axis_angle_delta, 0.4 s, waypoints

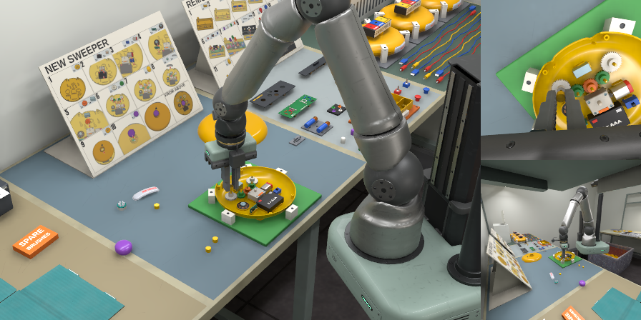R 264 -314 57, 0 0 -100, -100 -7 0, 11. Base. Camera 764 989 1112, -30 -76 -58, -93 37 0

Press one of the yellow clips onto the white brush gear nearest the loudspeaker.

position: 0.0 0.0 -1.5; rotation: -0.29 -0.56 -0.78 0.1; gripper: 0.0
base: 0.0 0.0 0.0
